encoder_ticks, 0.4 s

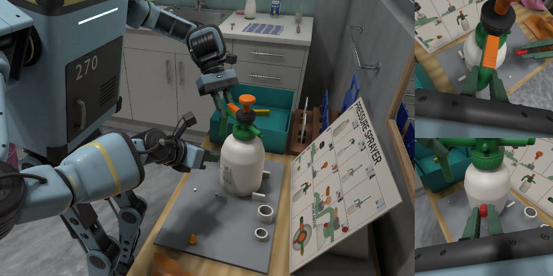R joints 72 51 -90 121 25 -26 -151, 436 -64 155, 48 71 -51, 87 -47 17, 14. L joints 66 42 -65 127 -135 70 33, 442 80 207, 47 -45 -76, -69 -72 -1, 21. Torso joints 492. Base. Camera 610 -709 651, -23 80 -55, 96 29 1
2863,2626,1029,3428,2334,1749,335,14,2800,2531,1312,3493,517,2841,2419,21,492,0,0,2048

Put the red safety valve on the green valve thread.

2576,2568,1335,3349,1956,2020,325,0,2783,2464,1296,3530,385,2970,2597,8,492,0,0,2048
